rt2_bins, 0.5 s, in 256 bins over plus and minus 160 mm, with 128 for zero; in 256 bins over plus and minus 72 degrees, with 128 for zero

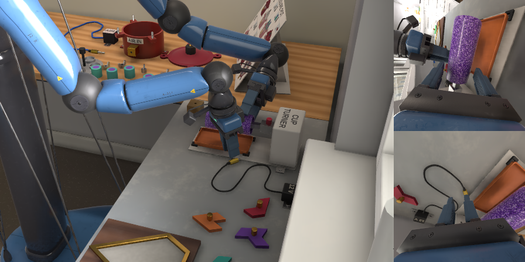R 563 -25 66, 16 11 -98, -65 76 -2, 24. L 573 95 92, -18 -85 -49, 2 50 -87, 70. Base. Camera 788 -1021 820, -25 79 -57, 95 30 0

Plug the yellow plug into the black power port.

0 121 134 121 126 133 137 189 121 158 136 137 108 126 65 128 128 128
